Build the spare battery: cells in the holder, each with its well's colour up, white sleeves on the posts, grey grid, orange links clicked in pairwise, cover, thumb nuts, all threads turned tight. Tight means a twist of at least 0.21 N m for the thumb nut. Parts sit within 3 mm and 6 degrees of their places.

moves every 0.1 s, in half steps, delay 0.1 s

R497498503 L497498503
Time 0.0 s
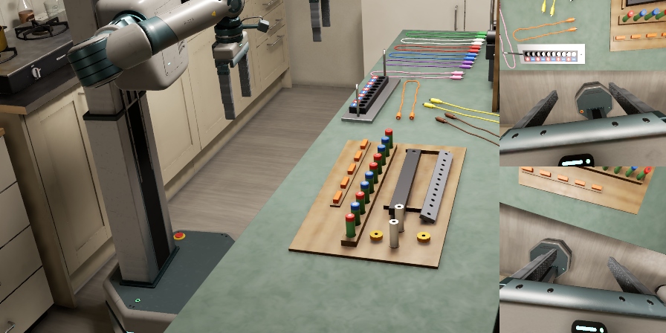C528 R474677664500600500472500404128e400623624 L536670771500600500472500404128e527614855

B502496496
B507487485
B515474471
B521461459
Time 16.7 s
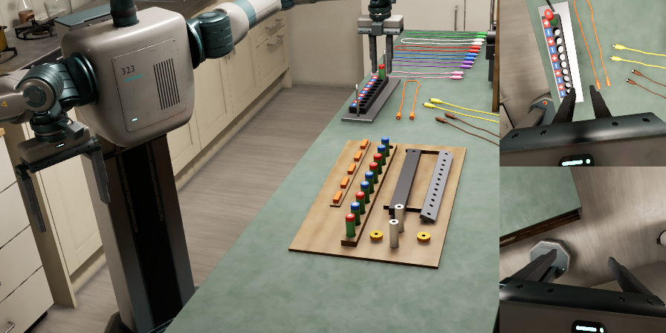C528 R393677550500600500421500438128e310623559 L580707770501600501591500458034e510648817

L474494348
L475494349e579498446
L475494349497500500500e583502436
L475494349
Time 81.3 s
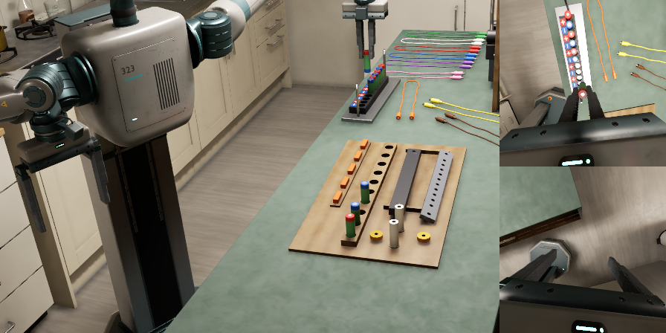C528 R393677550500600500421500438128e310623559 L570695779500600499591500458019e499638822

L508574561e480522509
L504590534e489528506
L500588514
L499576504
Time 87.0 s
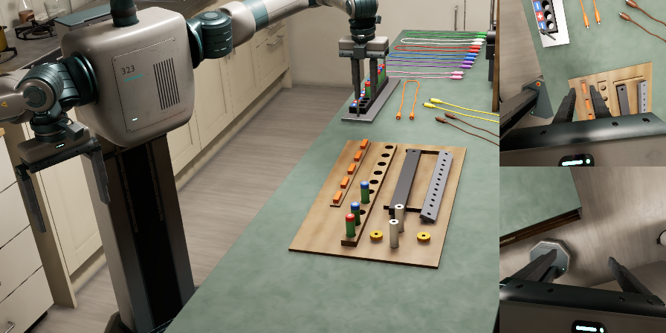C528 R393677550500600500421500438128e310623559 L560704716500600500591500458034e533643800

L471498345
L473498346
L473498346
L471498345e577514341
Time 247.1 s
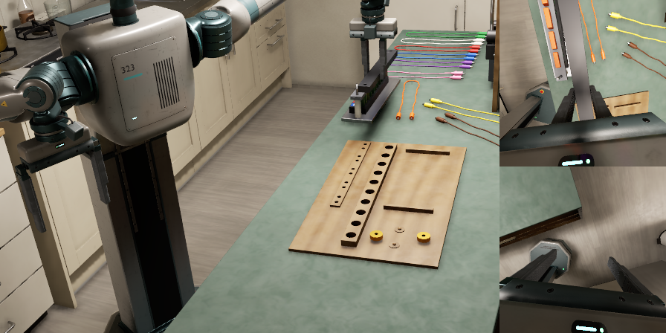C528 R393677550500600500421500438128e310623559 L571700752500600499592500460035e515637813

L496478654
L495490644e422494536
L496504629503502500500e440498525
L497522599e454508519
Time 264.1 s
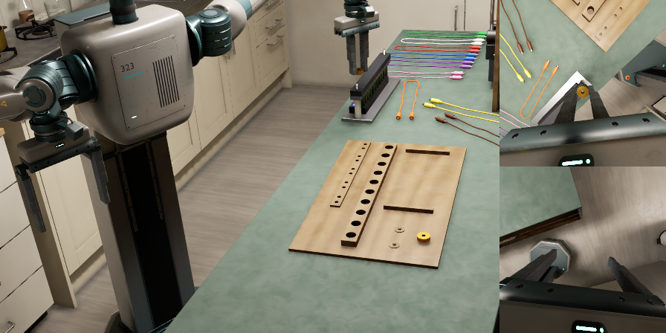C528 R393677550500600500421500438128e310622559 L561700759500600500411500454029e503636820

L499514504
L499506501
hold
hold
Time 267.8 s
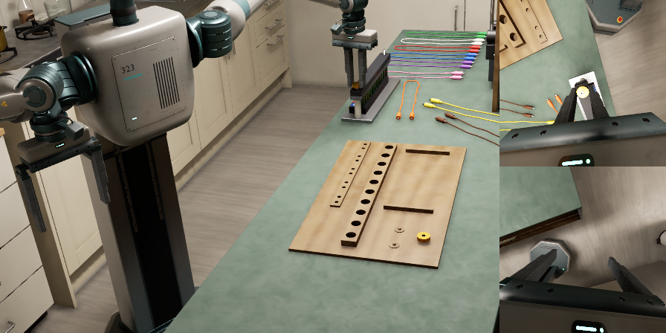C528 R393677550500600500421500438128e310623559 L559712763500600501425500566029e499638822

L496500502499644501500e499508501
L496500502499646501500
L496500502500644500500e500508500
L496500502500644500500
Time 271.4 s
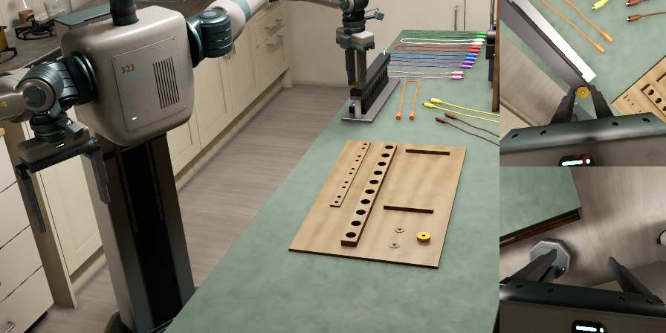C528 R393677550500600500421500438128e310623559 L560712763500600500559500419039e499641822

L496498502500346500500e500502500
L496498502500346500500
L497498500500346500500e500500500
L499498501501346499500
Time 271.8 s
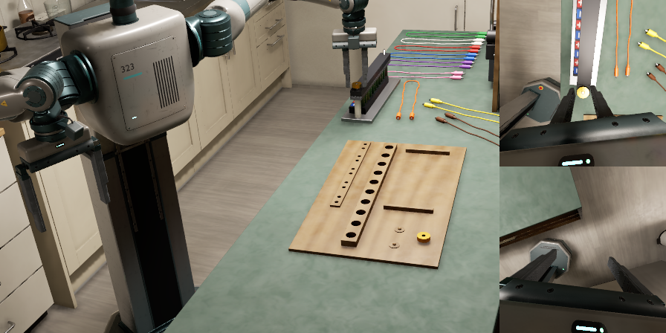C528 R393677550500600500421500438128e310622559 L559712763500600500600500490039e499640822

L499498501501348499500e500498500
L497498500501348499500
L497498500499346499500e501502499
L497498500499346499500
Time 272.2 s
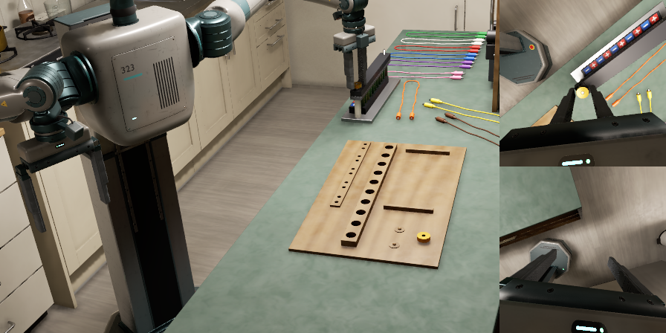C528 R393677550500600500421500438128e310623559 L559712763500600500574500567039e499640822

L497498500500346500500e499498501
L499500501500346500500
L499498501500346500500e501498499
L499498501500346500500
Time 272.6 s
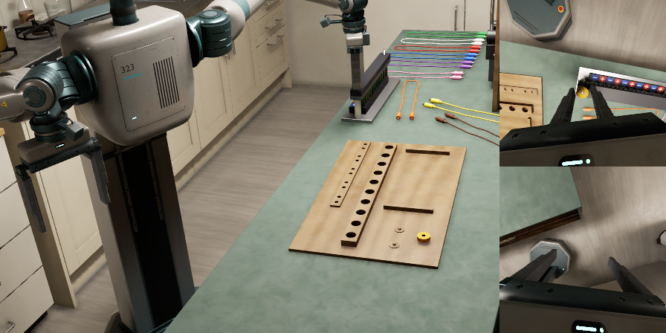C528 R393677550500600500421500438128e310623559 L559712763500600500500500600039e499639822

L499498501500346500500e500496500
L499498501500346500500e500496500
L499498499500348500500
L499498499500348500500e500498500
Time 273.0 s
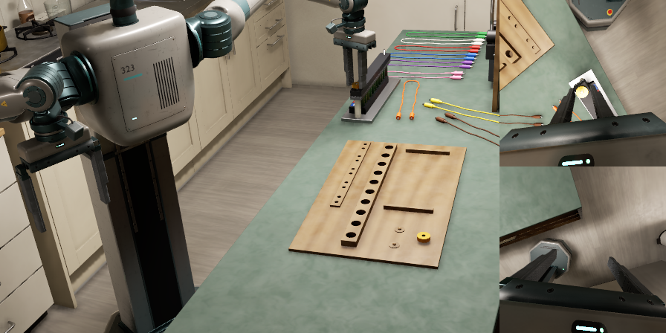C528 R393677550500600500421500438128e310623559 L559712763500600500426500567039e499638822

L497498500500348500500
L499498501500346500500e500500500
L499498501500354500500
L499498501500392500500
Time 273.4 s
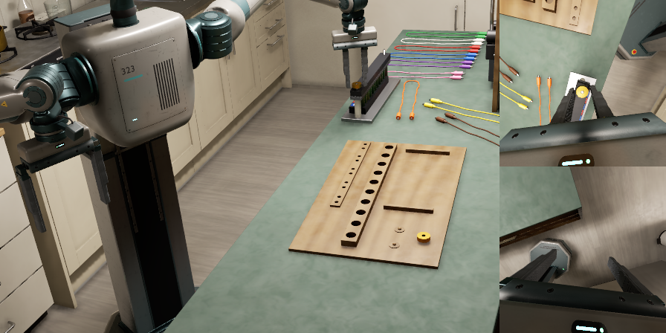C528 R393677550500600500421500438128e310623559 L559712763500600500400500501039e498637822

hold
L499498501500474500500
L499498501500490500461
hold
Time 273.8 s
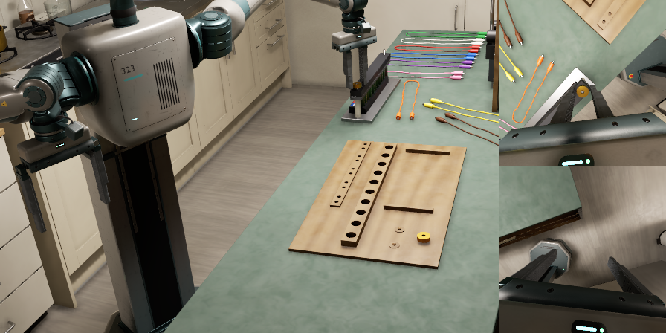C528 R393677550500600500421500438128e310623559 L559712763500600500410500455039e498637822

hold
hold
L497498500500508500500
L497498500500548500500e504506498
L497498500500592500500
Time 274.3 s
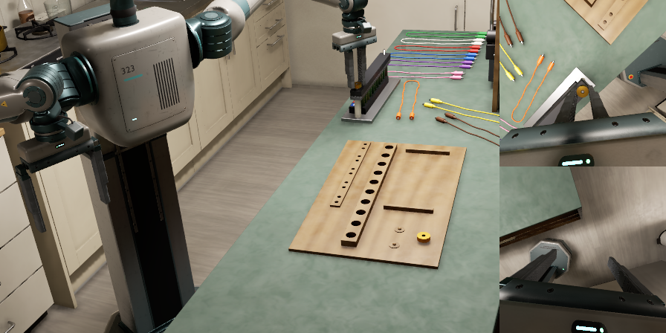C528 R393677550500600500421500438128e310623559 L559712763500600500411500455028e498637822

L497498500500628500500e503510500
L497498500500644500500
L497498500500650500500e504512498
L497500500500652500500
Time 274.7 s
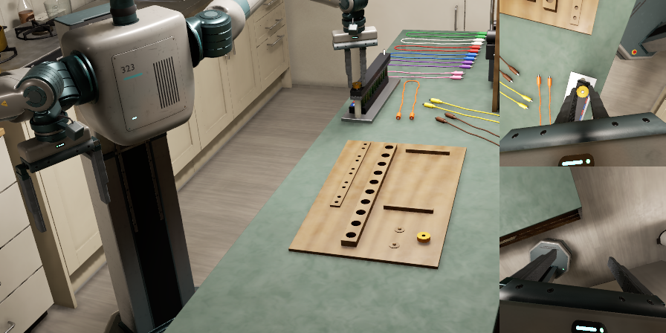C528 R393677550500600500421500438128e310622559 L559712763500600500401500510028e499638822

L496500502500654500500e499506501
L496500502500654500500
L496500502500654500500e500506500
L496500502500654500500
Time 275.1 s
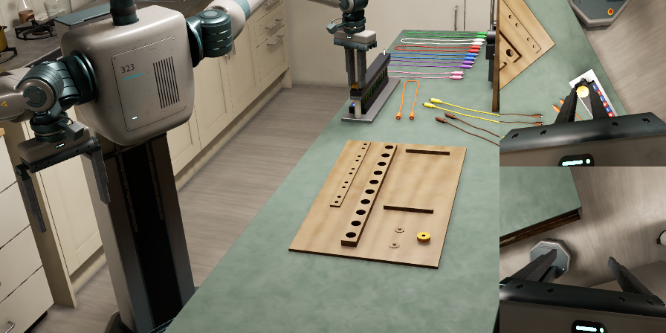C528 R393677550500600500421500438128e310622559 L560712763500600500441500580028e499638822

L496500502500654500500e499506501
L496500502500654500500e499506501
L496500502500654500500
L494498503501654501500e504510498
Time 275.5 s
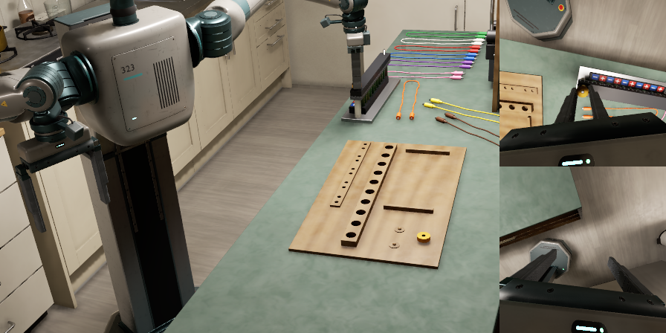C528 R393677550500600500421500438128e310623559 L560712763500600500520500598028e499639822

L494498503501654501500
L494498503501654501500e504506498
L496500504500652500500
L496500504500652500500e501504499
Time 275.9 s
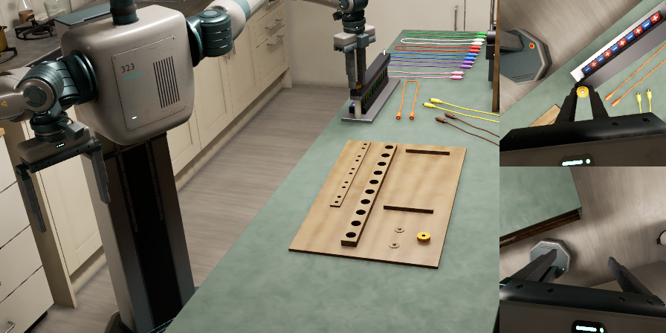C528 R393677550500600500421500438128e310622559 L560712763500600500586500551028e499640822

L496500504500654500500
L497500503500654500500e500504500
L497500503500654500500e499504501
L497500503500654500500
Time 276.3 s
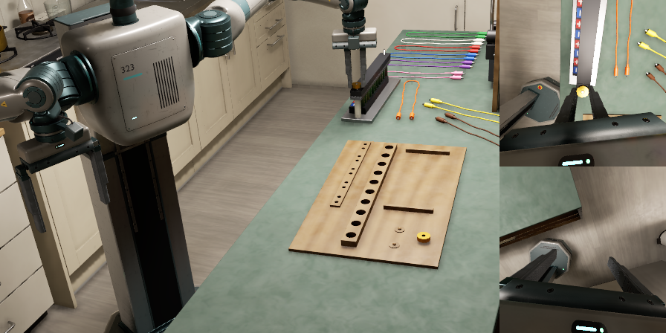C528 R393677549500600500421500438128e310623559 L559712763500600500595500470028e499640822

L497500503500654500500e499504501
L497500503500654500500
L497500503500654500500e501508501
L497498503500654500500
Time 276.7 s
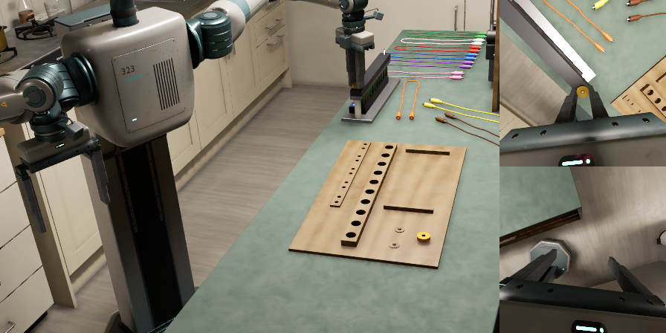C528 R393677550500600500421500438128e310623559 L559712763500600500542500409028e499641822

L497498503500654500500e500506500
L497498503500646500500
L499498501500606500500
L499498501500562500500
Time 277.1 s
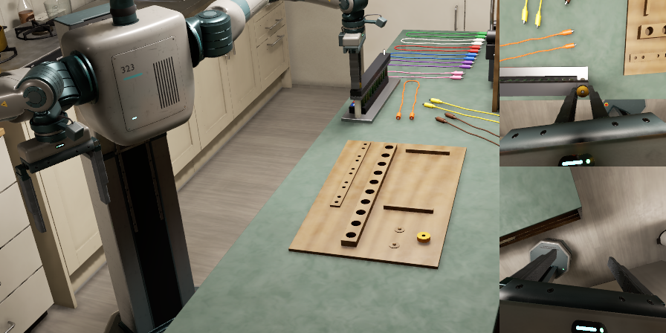C528 R393677550500600500421500438128e310623559 L559712763500600500461500408028e499641822

hold
hold
hold
hold
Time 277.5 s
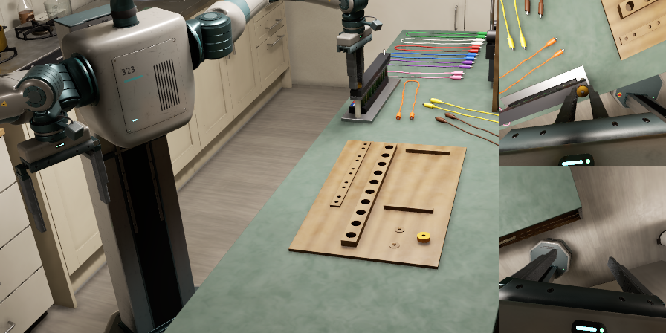C528 R393677550500600500421500438128e310623559 L559712763500600500438500421028e499641822

L499498501500454500511
L499498501500408500500e499498501
L499498501500368500500
L499500501500354500500e500498500
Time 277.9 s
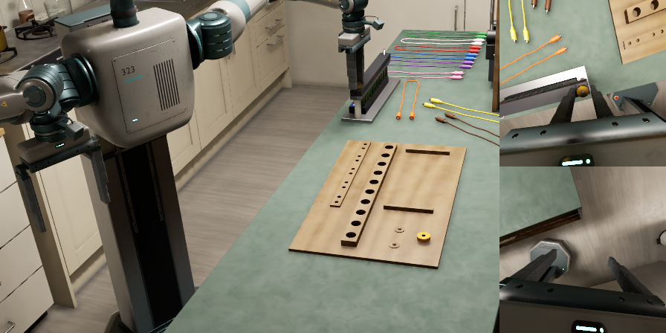C528 R393677550500600500421500438128e310623559 L559712763500600500454500411039e499641822

L499500501500348500500
L497498500500348500500e500498500
L497498500500346500500
L497498500500346500500e500498500
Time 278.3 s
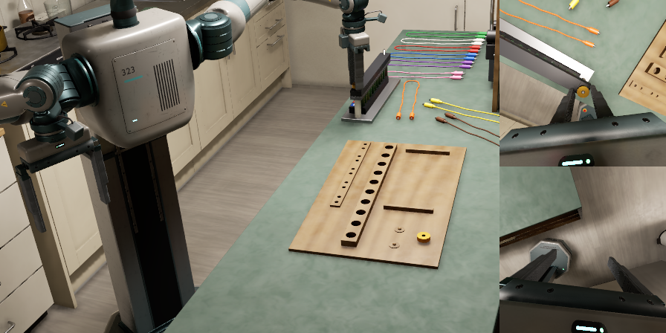C528 R393677550500600500421500438128e310623559 L559712763500600500532500405039e499640822

L499498501500346500500
L499498501500346500500e500496500
L499498501501346499500
L499500501501346499500e499496501
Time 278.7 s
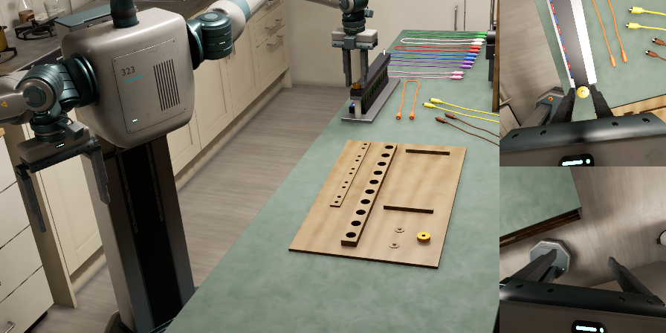C528 R393677550500600500421500438128e310623559 L559712763500600500592500460039e499639822

L497500500500348500500
L497498500499348499500e497498500
L499498501500346500500
L499498501500346500500e500496500
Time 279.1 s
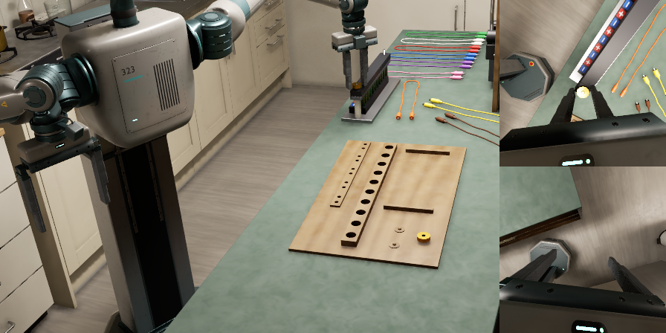C528 R393677550500600500421500438128e310623559 L559712763500600500591500541039e499638822

L499498501500346500500
L497498500500346500500e499496501
L497498500500346500500
L497498500500346500500e500498500
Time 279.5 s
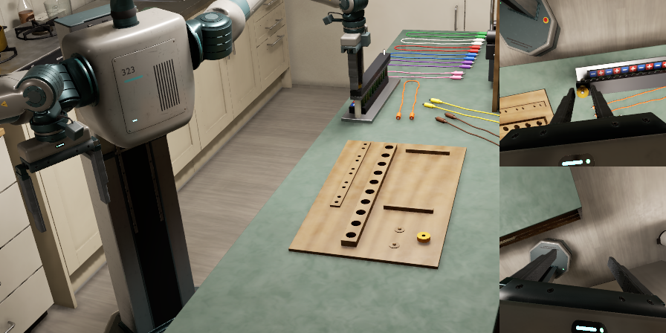C528 R393677550500600500421500438128e310623559 L559712763500600500541500591039e499637822

L499498501501346499500
L499498501501348499500e500496500
L499498501500348500500
L499498501500346500500e500494500
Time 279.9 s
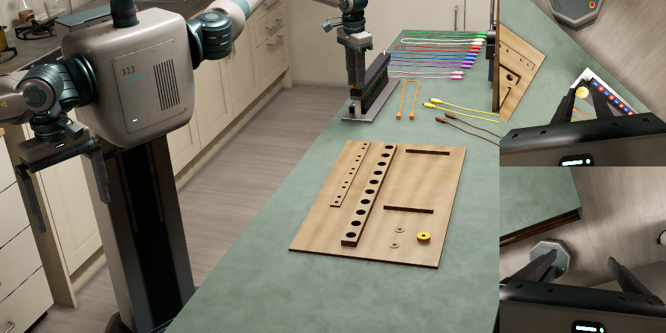C528 R393677550500600500421500438128e310623559 L559712763500600500450500587039e499636822

L499498501500346500500
L499498501500346500500e501494499
L497500500500346500500
L497500500500354500500e500496500
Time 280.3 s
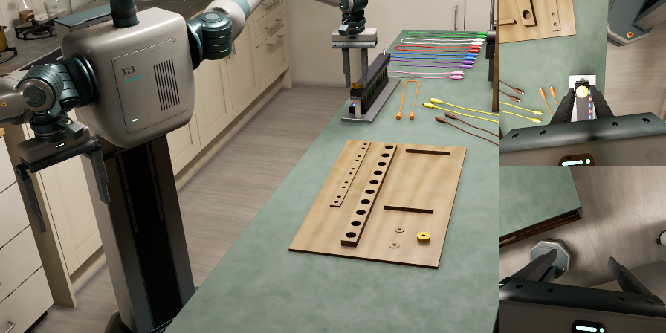C528 R393677550500600500421500438128e310623559 L559712763500600500402500521039e499634822

L497498500500392500500
L499498501
hold
L499498501500492500461
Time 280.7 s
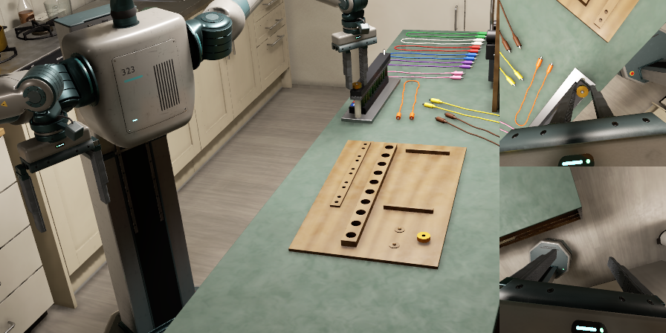C528 R393677550500600500421500438128e310623559 L559712763500600500409500458039e499634821

hold
hold
hold
L497498500500508500500
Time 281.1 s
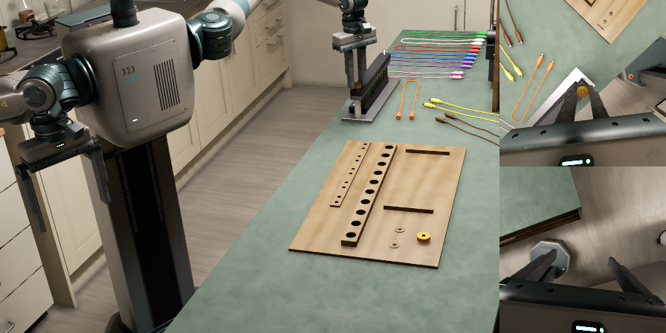C528 R393677550500600500421500438128e310623559 L559712763500600500411500455028e499634821

L497498500500546500500
L497498500500592500500e503508500
L497498500500626500500
L497498500500644500500e503514500
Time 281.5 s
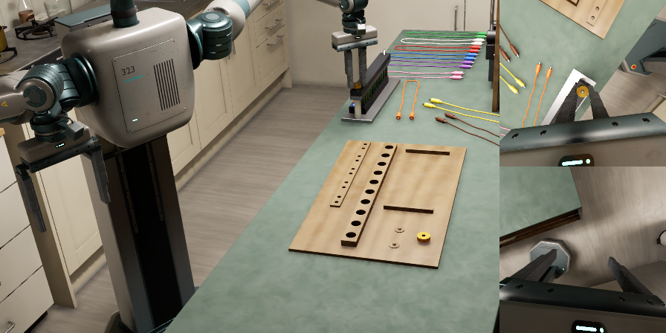C528 R393677550500600500421500438128e310623559 L559712763500600500402500481028e499634821

L497498500500650500500
L497498500500654500500e499510501
L496498502500654500500
L496498502500654500500e497510503
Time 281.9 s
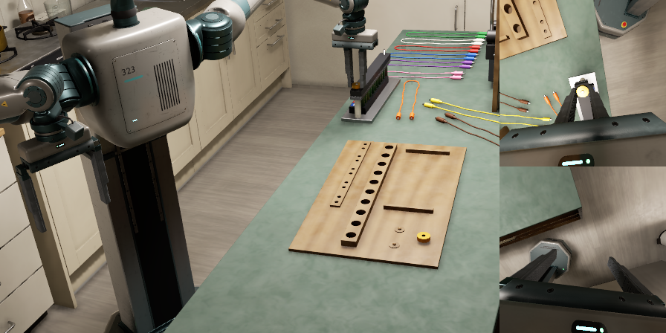C528 R393677550500600500421500438128e310623559 L560712763500600500419500558028e499635822

L496498502500654500500
L496498502500654500500e503512500
L496498502500654500500
L496498502500654500500e499508501
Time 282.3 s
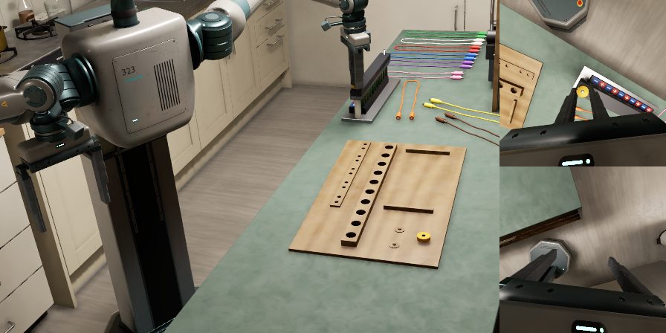C528 R393677550500600500421500438128e310623559 L560712763500600500488500599028e499636822

L494500503500654500500
L494500503501654501500e499508501
L494500503501654501500
L494500503501654501500e503510500
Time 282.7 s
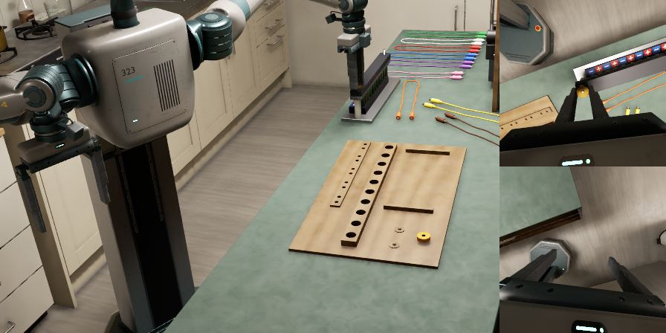C528 R393677550500600500421500438128e310624559 L559712763501600500566500575028e498637822

L499498501500654500500
L496498502500654500500e504512498
L496498502500654500500
L496498502501654501500e503508500
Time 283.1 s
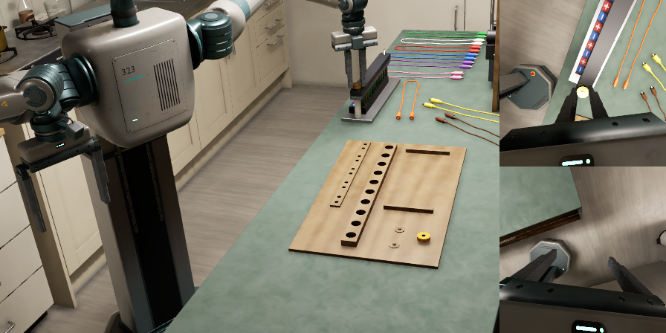C528 R393677550500600500421500438128e310623559 L559712763501600500599499512027e498638822

L496498502501654501500
L496498502500654500500e500508500
L496498502500654500500
L496498502500654500500e500508500
